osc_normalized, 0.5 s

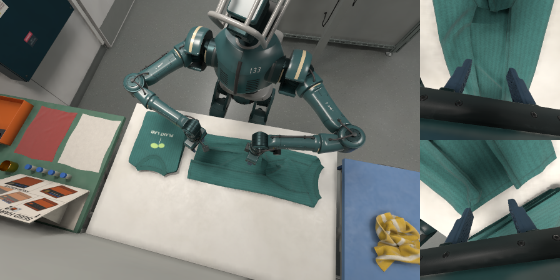R 394 -109 918, 0 1 -100, 96 -30 0, 60. L 368 166 945, 0 0 -100, 100 -9 0, 60. Base. Camera 670 126 1886, -31 -18 -93, -36 93 -6

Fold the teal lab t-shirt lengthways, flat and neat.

[0.017, 0.296, 0.000, -0.010, 0.001, 0.065, -0.10, 0.000, 0.000, 0.000, 0.000, 0.000, 0.000, -0.09, -0.002, -0.189, -0.073]
